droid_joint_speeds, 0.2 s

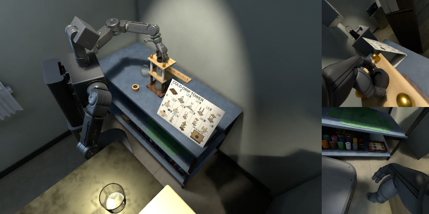R joints -37 23 -13 59 -34 9 87, 53 -295 476, -18 36 -91, 91 -28 -30, 34, tips 12 16 105, 20 63 105, 6 62 105, -8 34 55, -18 33 50. L joints 100 38 -92 83 117 -63 -32, 567 94 1090, 0 0 -100, -29 96 0, 48, tips 13 -10 104, 20 -71 105, 5 -70 105, -8 -36 47, -18 -35 43. Torso joints 731. Base. Camera 47 -923 1952, 30 55 -78, 90 -43 4

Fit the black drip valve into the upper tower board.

[0.00, 0.00, 0.01, 0.00, 0.00, 0.00, 0.00, 0.58, 0.000, 0.000, 0.000, 0.000, 0.000, 0.000, 0.000, 0.000, 0.000, 0.000, 0.000, 0.000, 0.000, 0.000, 0.000, 0.11, 0.00, 0.07, -0.05, 0.06, -0.16, 0.02, 0.38, -0.005, 0.006, 0.000, 0.001, -0.017, 0.000, -0.002, -0.017, 0.000, 0.000, 0.000, 0.000, 0.000, 0.000, 0.000, 0.000, 0.000, 0.000, 0.00]
